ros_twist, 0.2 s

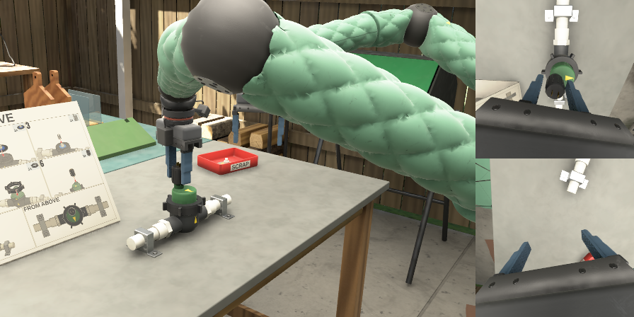R 766 43 168, 0 0 -100, 85 53 0, 100. L 796 299 130, 0 -1 -100, -98 20 0, 45. Camera 37 1082 511, 58 -76 -30, -79 -61 3

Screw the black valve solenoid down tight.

right_twist: {linear: {x: 0.000, y: 0.000, z: 0.000}, angular: {x: 0.00, y: 0.00, z: 0.00}}
right_gripper: {position: 0.100}
left_twist: {linear: {x: -0.004, y: 0.000, z: 0.000}, angular: {x: 0.00, y: 0.01, z: 1.96}}
left_gripper: {position: 0.045}
